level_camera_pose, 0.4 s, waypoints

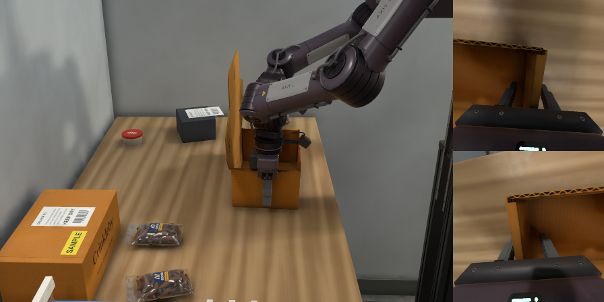R 118 685 1462, 1 100 6, -11 6 -99, 48. L 92 686 1206, 0 100 -6, -11 -6 -99, 49. Base. Camera 1501, -1 42 91, 100 2 0
R530671616501600506489506401048 L523671552500600494489494401049 B500500500

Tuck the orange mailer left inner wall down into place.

R530675617503598521489521403049 L523674550498598479489479403049
